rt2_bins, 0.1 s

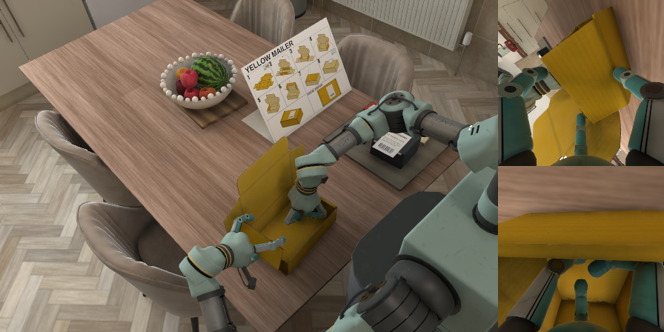R 476 -6 16, 9 10 -99, -90 43 -3, 10, tips 0 1 144, 17 10 108, -16 9 108. L 446 171 132, 9 -82 -56, -6 56 -83, 109, tips 0 62 147, 54 -32 146, -54 -31 147. Base. Camera -47 526 1127, 54 -38 -75, -66 -75 -9

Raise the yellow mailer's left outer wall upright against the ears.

0 128 128 128 128 128 128 209 128 128 128 128 128 128 128 128 128 128 124 130 123 127 128 62 128 128 128 128 128 128 128 128 128 128 128 128
